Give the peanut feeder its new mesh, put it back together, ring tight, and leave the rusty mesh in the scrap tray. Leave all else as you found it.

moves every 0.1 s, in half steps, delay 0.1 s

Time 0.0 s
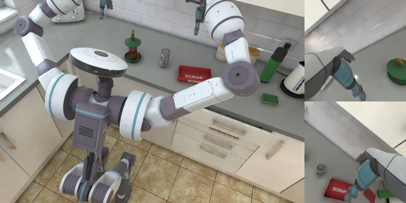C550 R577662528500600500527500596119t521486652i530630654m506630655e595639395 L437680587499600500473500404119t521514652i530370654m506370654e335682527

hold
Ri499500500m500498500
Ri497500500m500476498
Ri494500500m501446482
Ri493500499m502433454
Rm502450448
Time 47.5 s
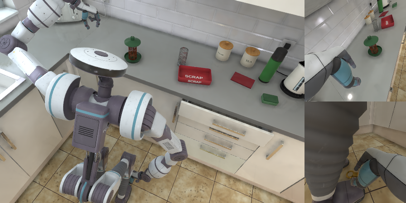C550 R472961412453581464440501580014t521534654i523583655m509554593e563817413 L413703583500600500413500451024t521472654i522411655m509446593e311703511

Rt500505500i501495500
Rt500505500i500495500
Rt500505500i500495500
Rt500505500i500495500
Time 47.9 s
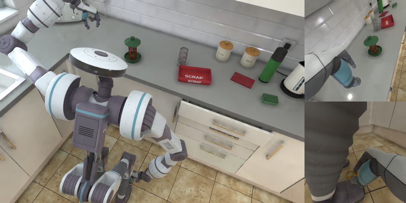C550 R472961412453581464440501580006t522540654i524577655m509554593e563817413 L413703583500600500413500451024t521472654i522411655m509446593e311703511

Rt500505500i501495500
Rt500505500i501495500
Rt500503499i501497499
Rt500506498i501494498m500500497
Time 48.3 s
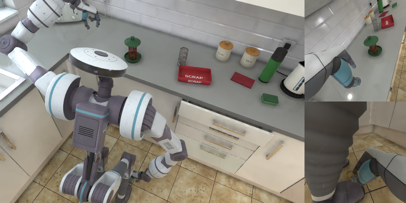C550 R472961412453581464440501580000t522543654i524574656m509554593e563817413 L413703583500600500413500451024t521472654i522411655m509446593e311703511

Rt500508497i501492497m500499496
hold
Rt501509497i501491497m500500496
Rm500500496
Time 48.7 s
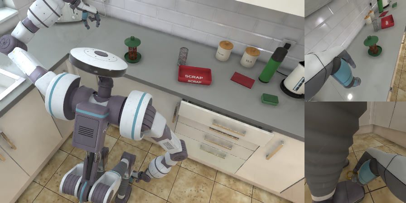C550 R472961412453581464440501580000t521544653i524573655m509553589e563817413 L413703583500600500413500451024t521472654i522411655m509446593e311703511

Rm500500496
Rm500500496
hold
Rt501508498m500500496
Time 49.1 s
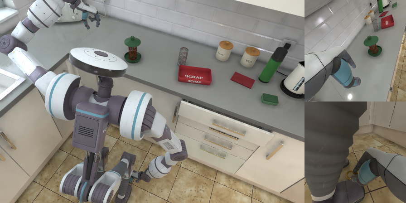C550 R472961412453581464440501580000t521544653i524573655m509554584e563817413 L413703583500600500413500451024t521472654i522411655m509446593e311703511

hold
Rm500500497
hold
Rm500501498
R500496500
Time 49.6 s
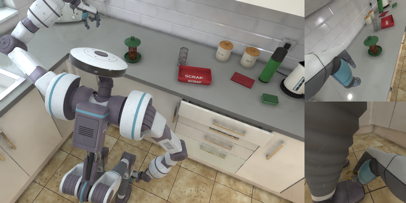C550 R472961412453581464440501580000t521544653i524573655m509554580e563817413 L413703583500600500413500451024t521472654i522411655m509446593e311703511

R501492502
R506488506
R511484510
R514486510
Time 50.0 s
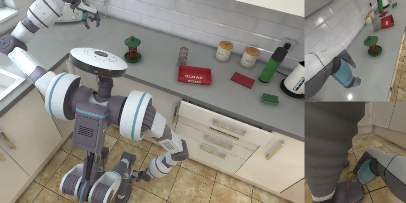C550 R472959413453581464440501580000t521544653i524572655m509555579e564817413 L413703583500600500413500451024t521472654i522411655m509446593e311703511

R512488507
R508494505
hold
hold
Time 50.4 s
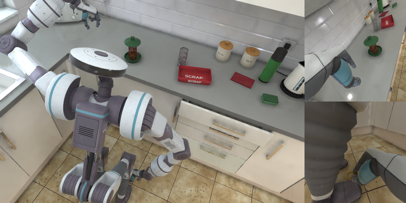C550 R475957414453581464440501580000t521544653i524572655m509555579e567815413 L413703583500600500413500451024t521472654i522411655m509446593e311703511

hold
Rt503509498i501492498m500501499
R504500500500502500500
R512498500500506500500
R523498499500512500500
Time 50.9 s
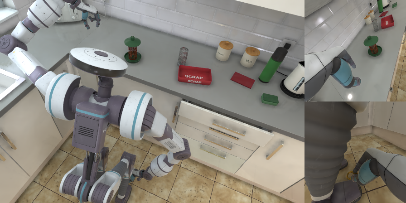C550 R475957414453581464441501580000t522545653i524573655m509556578e567815413 L413703583500600500413500451024t521472654i522411655m509446593e311703511

R536498501502522499500t499503499i501496499
R549498499502530499500t498496501i499504501m500498511
R539500498502522499500t498500501i499501501m500498515
R519500500t499501501i500500501
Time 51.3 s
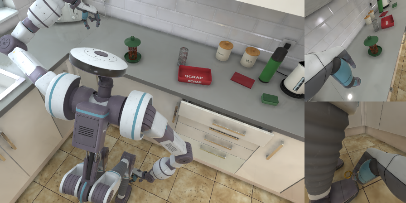C550 R481957415449581471452501588000t522549652i525567654m509555580e571813405 L413703583500600500413500451024t521472654i522411655m509446593e311703511

Ri500498501
R500500500500502500500t500503500i500496500
Ri500498499
Rt500507498i501494498m500500498
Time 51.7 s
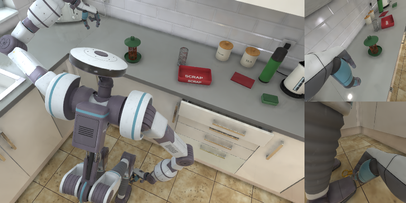C550 R484957415448581474456501590000t521550653i525568655m509554593e571812402 L413703583500600500413500451024t521472654i522411655m509446593e311703511

Rt501508498i501493498m500500497
R496500500502496496500t500500499i500499499
R489500502505492492500t500488500i499510500m500500501
R483498504507488488500t500482500i498518500
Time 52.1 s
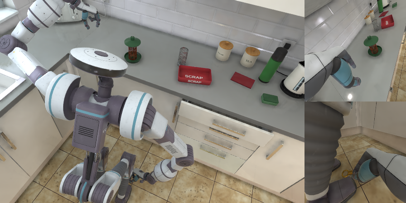C550 R483957415449582474456501590000t521551653i525567655m509554591e571812402 L413703583500600500413500451024t521472654i522411655m509446593e311703511

R479498504509486485500t500483500i498515500
R477498505510484482500t500490500
R476500504510484482500
R479500504511484484500i500501500
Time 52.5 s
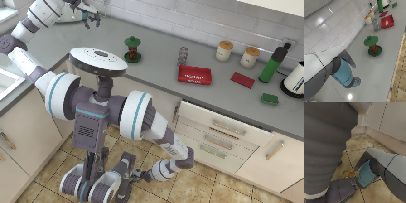C550 R480957416460588475447501585015t521533653i523583655m509554592e571812397 L413703583500600500413500451024t521472654i522411655m509446593e311703511

R479502501509486485500
R484506501507490488500
R489512498503494493500
R494514499
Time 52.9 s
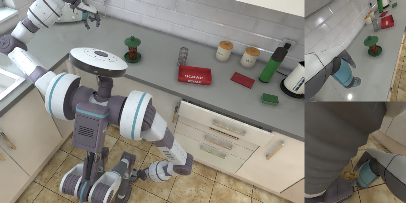C550 R476958416471593476440502580016t521532653i523584655m509554592e568814388 L413703583500600500413500451024t521472654i522411655m509446593e311703511

R497512499
hold
hold
R500500500
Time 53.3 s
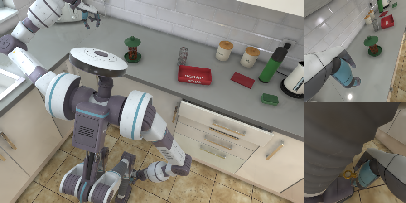C550 R476960416473593477439502579016t521532653i523584655m509554592e566815388 L413703583500600500413500451024t521472654i522411655m509446593e311703511

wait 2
R500502500
R500506500
Rt500504500i500497500
R500502500t500505500i500496500
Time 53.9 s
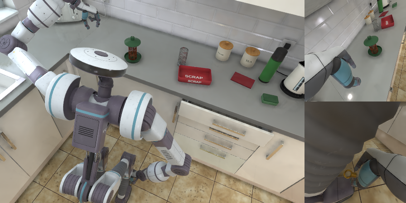C550 R476961416473593477439502579016t521532653i523584655m509554592e566815389 L413703583500600500413500451024t521472654i522411655m509446593e311703511

Rt500505500
Rt500504500i501496500
Rt500504500i501496500
Rt500504500i501496500
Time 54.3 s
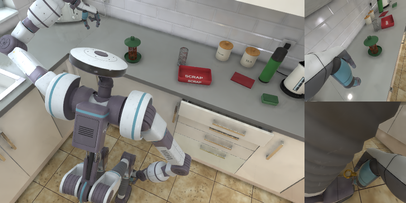C550 R476961416473593477439502579008t521538653i523579655m509554592e565815389 L413703583500600500413500451024t521472654i522411655m509446593e311703511

Rt500504500i500496500
Rt500504500i500496500
Rt500504500i500496500
Rt500501500i500499500
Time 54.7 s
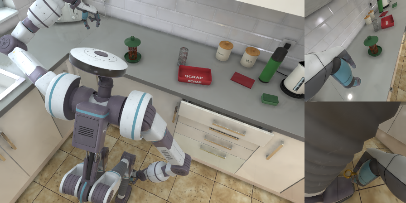C550 R476961416473593477439502579002t522542653i524575655m509554592e565815389 L413703583500600500413500451024t521472654i522411655m509446593e311703511

Rt500504499i500496499m500500499
Rt500507497i501493497m500500496
Rt501508497i502491497
Rt501509497i502491497m500500496
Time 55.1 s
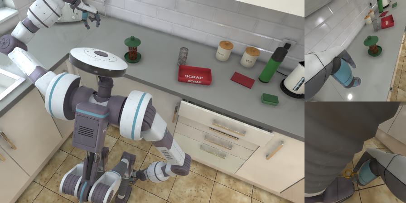C550 R476961416473593477439502579000t521543653i524574655m509554590e566815389 L413703583500600500413500451024t521472654i522411655m509446593e311703511

Rm500500496
Rm500500496
Rm500500496
hold
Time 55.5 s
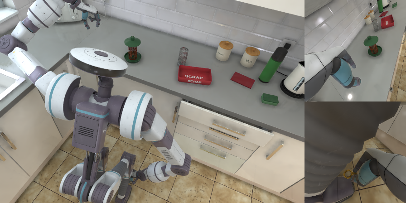C550 R476961416473593477439502579000t522544653i525573654m509554585e565815389 L413703583500600500413500451024t521472654i522411655m509446593e311703511

Rm500500496
hold
hold
R502500503m500501498
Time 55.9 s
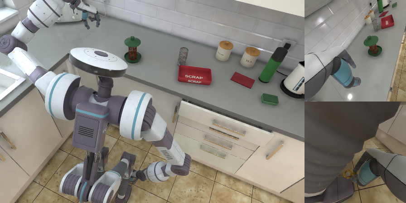C550 R476961416473593477439502579000t522544653i525573654m509554581e565815389 L413703583500600500413500451024t521472654i522411655m509446593e311703511

R506500506
R512500511
R517500515
R521500522500502500500
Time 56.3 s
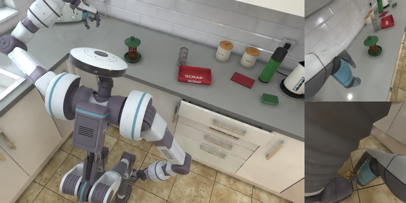C550 R477961418473593477439502579000t522544653i525573654m509555580e566815390 L413703583500600500413500451024t521472654i522411655m509446593e311703511

R525500527
R525500527500502500500
R525500527
R525500527
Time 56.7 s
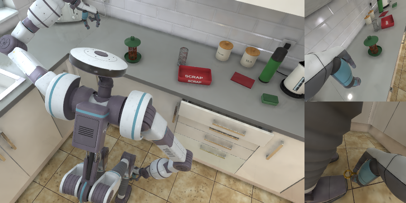C550 R482961423472593477440502580000t522544653i525573654m509555579e569814395 L413703583500600500413500451024t521472654i522411655m509446593e311703511

R525500527500502500500
R525500527e512492533
R525500527
R526500529
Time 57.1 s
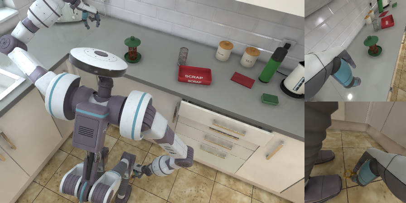C550 R487961428472593478441502581000t522544653i525573654m509555579e571813400 L413703583500600500413500451024t521472654i522411655m509446593e311703511

R525500527500502500500
R526500526
R526500526
R522500524
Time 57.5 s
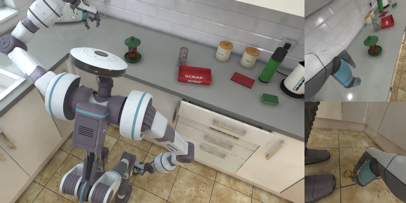C550 R492961434472593478441501581000t522544653i525573654m509555579e573811406 L413703583500600500413500451024t521472654i522411655m509446593e311703511

R519500521500502500500
R514500515
R509500511t502508498i500492498m500501499
hold
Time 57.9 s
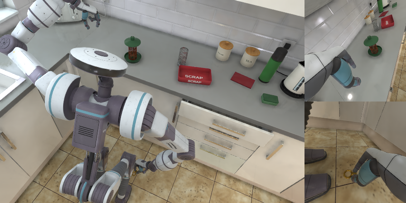C550 R495961438471593478442501582000t522544653i525573654m509555579e574810411 L413703583500600500413500451024t521472654i522411655m509446593e311703511

R500500500
hold
hold
hold
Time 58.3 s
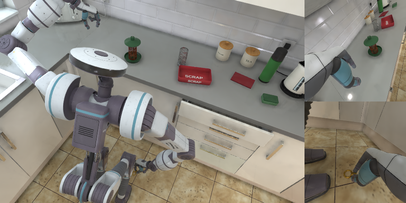C550 R495961438472593478442501582001t522544653i524573655m509556579e574810411 L413703583500600500413500451024t521472654i522411655m509446593e311703511

Rt501504499i501496499
Rt500499500i500499500
Ri500501500
Rt500499500
Ri500501500
Rt500499500i500501500
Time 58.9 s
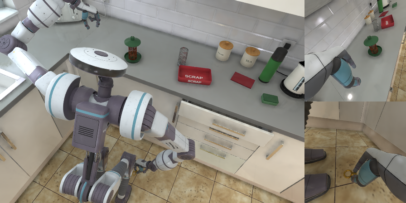C550 R495961438472593478442501582003t522542653i524575655m509556579e574810411 L413703583500600500413500451024t521472654i522411655m509446593e311703511

Rt500495500i499505500m500500501
Rt500493500i499507499m500501504
Ri499505500m500498508
Rt500497500m500498510
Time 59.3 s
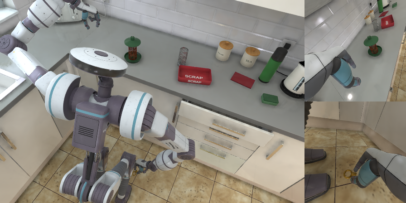C550 R495961438472593478442501582011t522537653i523580654m509556581e574810411 L413703583500600500413500451024t521472654i522411655m509446593e311703511

R501502502499498503500m500499506
R504504502499496506500m499501504
R508504505499496506500m499500503
R506502501498498504500m500500504
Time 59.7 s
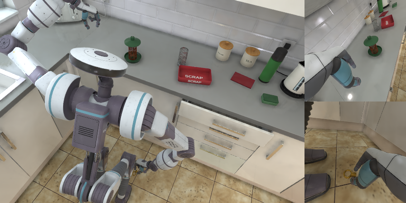C550 R496961438470593477441500581013t522535653i523581655m509555589e574810414 L413703583500600500413500451024t521472654i522411655m509446593e311703511

Rm500500502
Rm500500502
hold
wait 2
Re500502488
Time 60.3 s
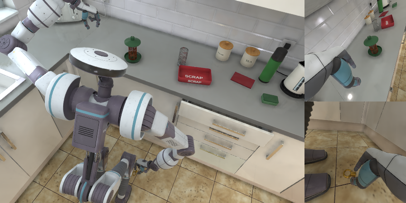C550 R496961438469592477440500580012t522535653i523581655m508554593e574809417 L413703583500600500413500451024t521472654i522411655m509446593e311703511

Re500504474
Re499506465
Re498506463
Re496506464
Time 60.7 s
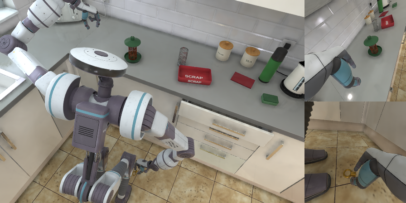C550 R496961438469592476440501580012t522535653i523581655m508554593e574810413 L413703583500600500413500451024t521472654i522411655m509446593e311703511

Re495506467
R498502501e494506468
Re493506471
R501500502e493506471
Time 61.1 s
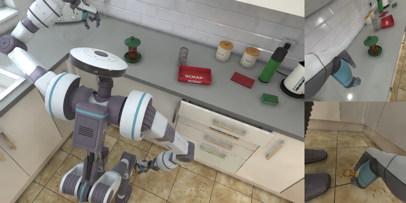C550 R496961438469592476440501580012t522535653i523581655m508554593e573811407 L413703583500600500413500451024t521472654i522411655m509446593e311703511

Re492504469
hold
Re490506470
hold
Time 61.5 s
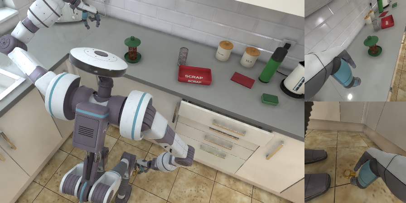C550 R496961438469592476440501580012t522535653i523581655m508554593e572812402 L413703583500600500413500451024t521472654i522411655m509446593e311703511

R499500498e487508465
Re487508465
Re483508463
Re484508468
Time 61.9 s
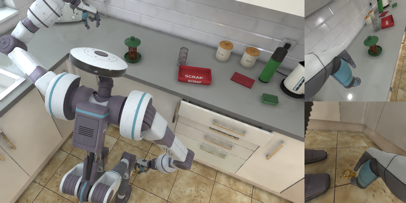C550 R496961438469592476440501580012t522535653i523581655m508554593e570813396 L413703583500600500413500451024t521472654i522411655m509446593e311703511

R498500501503500501500e482508469
Re481508467
Re479508464
R501500502e476510463
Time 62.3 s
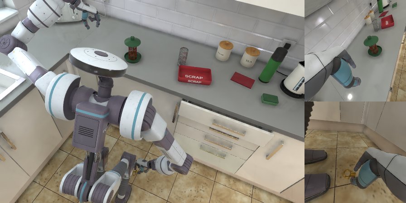C550 R496961438468592477440500580012t522535653i523581655m508554593e566815389 L413703583500600500413500451024t521472654i522411655m509446593e311703511

Rt500502500i501496500e479508471
R501502502t500504500i501494500
hold
Rt499503500i500494500
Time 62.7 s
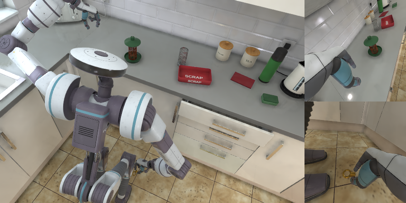C550 R496962438468592477440500580009t522537653i524578655m508554593e563816384 L413703583500600500413500451024t521472654i522411655m509446593e311703511

Rt499503500i500495500
Rt500498500i500497500
Rt501505499i501495498m500500499
Rt502511497i502489496m500499496
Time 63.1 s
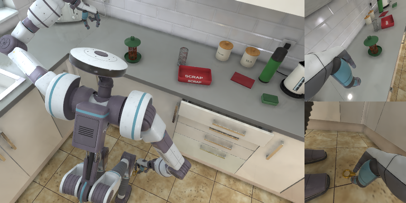C550 R496962438468592477440500580006t521538653i524574656m508554593e563816384 L413703583500600500413500451024t521472654i522411655m509446593e311703511

R500502500t502517495i503485494
Ri502486495m500500496
R500498500t501516495i502486495m500500496
R503496501m500500496
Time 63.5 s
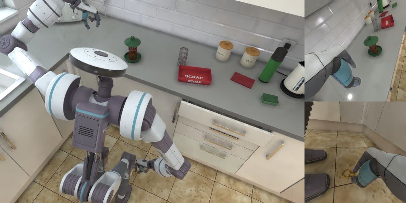C550 R496962438468592477440500580003t522540653i525572654m508554589e562816384 L413703583500600500413500451024t521472654i522411655m509446593e311703511

R508494505500502500500m500500496
R515492505500504500500t502515496m500500496
R528490499500510500500
R541492493500518500500t503515496m500500496
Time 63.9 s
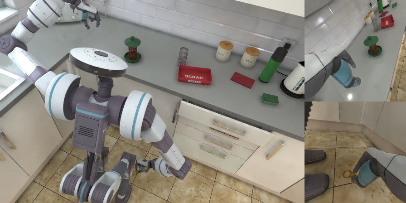C550 R498961439468592477441500581003t521540652i524572654m509554584e564815384 L413703583500600500413500451024t521472654i522411655m509446593e311703511

R555496486500526500500
R565498482500532500500
R573500477500536500500m500501498
R573500477500538500500
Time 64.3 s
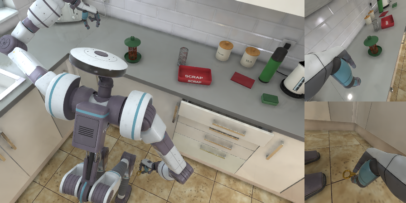C550 R508960437465592482455500589003t521540653i524572654m509554580e564813374 L413703583500600500413500451024t521472654i522411655m509446593e311703511

R573504477502538499500
R571506478501538497500
R565514475501538497500
R557522475501538497500
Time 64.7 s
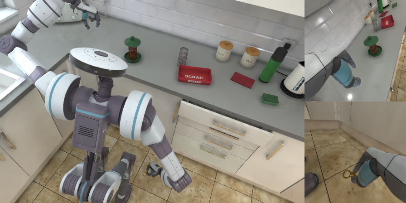C550 R523960433462592492479500598003t521540653i524572654m509555579e559811362 L413703583500600500413500451024t521472654i522411655m509446593e311703511

R548532471501540497500
R545536473500540496500
R541540471500540496500
R540542474498540494500
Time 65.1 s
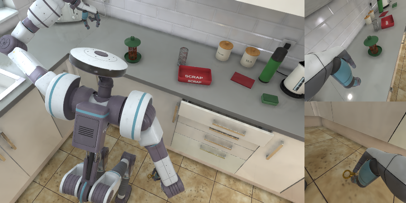C550 R534965429462592502506501600003t521540653i524572654m509555579e548814355 L413703583500600500413500451024t521472654i522411655m509446593e311703511

R539542472498540494500
R537540476501538494500
R533540477500532496500
R525538484500526496500t503516495m500501500
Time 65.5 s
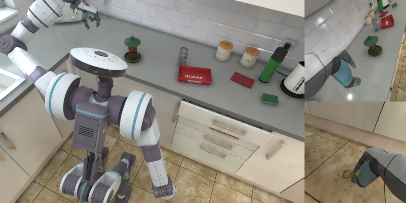C550 R542974424466593511533500594003t521540653i524572654m509555579e534820356 L413703583500600500413500451024t521472654i522411655m509446593e311703511

R517534489500518496500
R507530493
R504528500499504498500
R501528502
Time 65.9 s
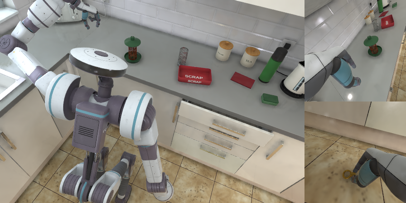C550 R546980421469594516545500589003t521540653i524572654m509556579e528825364 L413703583500600500413500451024t521472654i522411655m509446593e311703511

R500526500
R500520500
R498514501
R496514500t501515496i503485495
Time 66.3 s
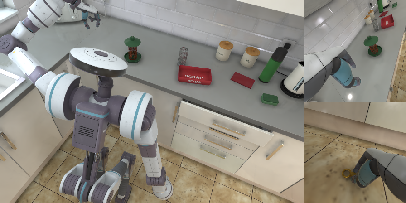C550 R547985421470594516546500589004t522540653i524572654m509556579e528828374 L413703583500600500413500451024t521472654i522411655m509446593e311703511

R494514502
hold
hold
hold
hold
